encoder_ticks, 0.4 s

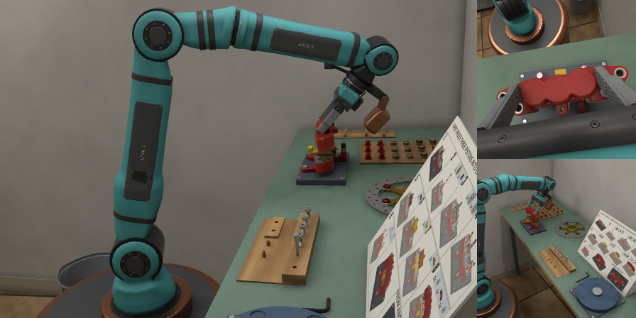R joints -11 9 97 11 112 16, 585 148 140, -64 6 -77, 7 100 2, 102. Camera 550 -1178 505, -15 94 -32, 99 12 -9
1918,2150,3149,2179,3327,2227,102

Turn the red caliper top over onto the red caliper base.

1922,2170,3160,2204,3335,2261,92
